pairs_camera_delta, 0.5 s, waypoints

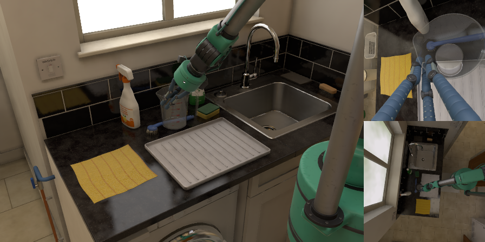R -61 -67 1308, -53 55 65, 40 -51 76, 10. Camera 953, -1 -86 -51

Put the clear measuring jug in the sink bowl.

position x=+180 y=-46 z=+76 rotation rx=+0.5 ry=+10.3 rz=+5.4 grip=-10
